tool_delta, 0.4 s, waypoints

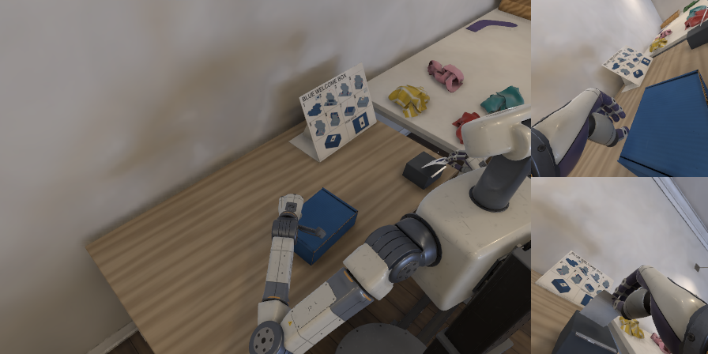R 705 999 1060, -55 47 69, -29 -88 37, 0, tips 15 40 124, 21 51 125, 4 50 126, -12 44 121, -27 49 109. L 112 1027 832, 9 88 46, -17 47 -87, 16, tips 15 -31 124, 21 -62 126, 4 -63 125, -12 -63 122, -27 -65 109. Base. Camera 1169, 0 72 70, 100 -1 0

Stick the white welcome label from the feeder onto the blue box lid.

R590527513500502499500t501514495i499492497m501495497r500500500l500500500 L500500500500500500501t500500500i500500500m500500500r500500500l500500500 B500500500
